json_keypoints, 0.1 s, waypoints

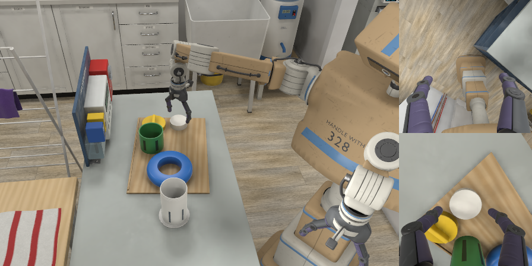R 110 -712 947, 0 0 -100, 0 100 0, 89, tips 0 -53 146, 0 53 147. L 402 77 1170, 0 0 -100, 0 -100 0, 126, tips 0 75 146, 0 -74 147. Base. Camera 933 108 1911, -56 -48 -68, -67 74 4
{"right": {"points": [110.6, -712.1, 1066.6, 110.3, -766.6, 946.5, 110.1, -657.1, 946.8], "thumb": [0.0, -53.2, 146.0], "index": [0.0, 52.9, 146.9]}, "left": {"points": [402.7, 77.2, 1290.0, 402.4, 4.3, 1169.9, 402.4, 150.4, 1170.1], "thumb": [0.0, 74.6, 146.0], "index": [0.0, -74.1, 146.5]}, "base": [0.0, 0.0, 0.000]}

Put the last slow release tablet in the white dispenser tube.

{"right": {"points": [109.5, -711.7, 1034.6, 110.3, -766.8, 914.7, 110.1, -656.8, 914.6], "thumb": [0.0, -54.0, 146.0], "index": [0.0, 53.2, 146.9]}, "left": {"points": [401.8, 77.1, 1290.5, 401.6, 4.2, 1170.4, 401.6, 150.3, 1170.6]}, "base": [-0.1, -0.2, 0.001]}
